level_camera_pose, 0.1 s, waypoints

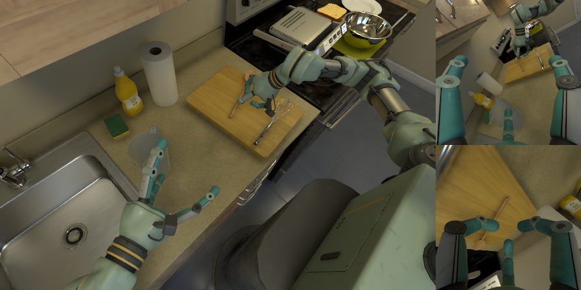R 130 588 532, -42 87 26, -81 -49 32, 35, tips 0 -26 133, 22 13 133, -22 13 132. L -59 424 177, 40 14 91, 90 13 -42, 142, tips 0 82 147, 71 -41 147, -71 -41 147. Camera 740, 4 86 50, 100 -5 0
R532647383458587526419451532035t500500500i500500500m500500500 L485606294540514591590513458142t500500500i500500500m500500500

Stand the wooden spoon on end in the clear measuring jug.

R534643389462585538418450529035t500501500i501499500m500499500
